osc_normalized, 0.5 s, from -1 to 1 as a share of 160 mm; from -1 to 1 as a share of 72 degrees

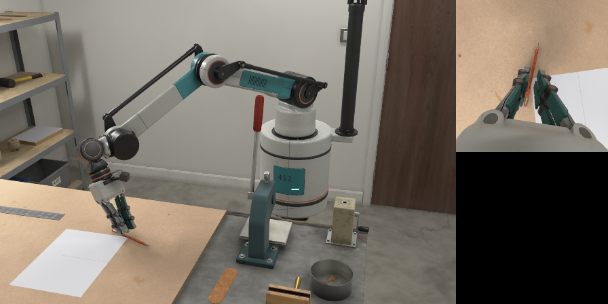R 726 -406 54, 13 43 -89, 95 -30 0, 17. Camera 1811 274 837, -87 -28 -40, -29 96 -2

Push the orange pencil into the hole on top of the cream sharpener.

[0.010, 0.020, -0.079, 0.000, 0.000, 0.000, 0.71]
